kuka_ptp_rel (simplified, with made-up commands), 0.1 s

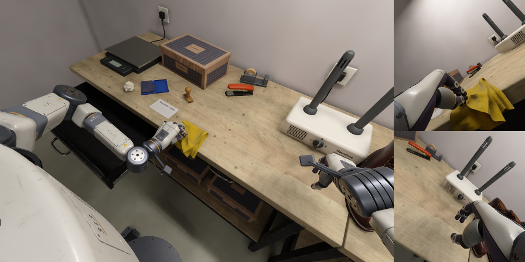R joints 117 71 -123 113 -116 48 -131, 566 -334 1032, 9 1 -100, 99 7 9, 34, tips 15 22 125, 24 71 125, 6 71 125, -10 40 66, -21 39 60. L joints 56 45 -103 125 -38 -88 104, 515 129 930, 74 0 -67, -67 0 -74, 0, tips 15 -37 126, 25 -47 125, 8 -49 127, -10 -43 56, -22 -42 51. Torso joints 722. Base. Camera 166 -186 1510, 52 37 -77, 61 -79 3

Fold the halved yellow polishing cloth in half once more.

R: GRIP(33.4)
L: PTP_REL {A1 -0.20, A2 -0.06, A3 -0.05, A4 -0.28, A5 -0.21, A6 0.09, A7 0.18}
